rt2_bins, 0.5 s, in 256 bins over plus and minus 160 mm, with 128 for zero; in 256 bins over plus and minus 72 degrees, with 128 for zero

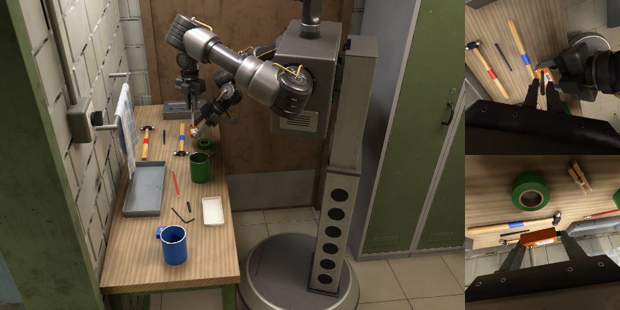R 481 -60 85, 64 36 -68, -49 87 0, 69. L 494 -79 180, 0 -1 -100, -98 20 0, 16. Base. Camera -58 1333 971, 22 -80 -56, -97 -26 -1

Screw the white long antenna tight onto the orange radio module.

0 128 128 128 128 128 128 118 128 128 128 129 129 228 217 128 128 128
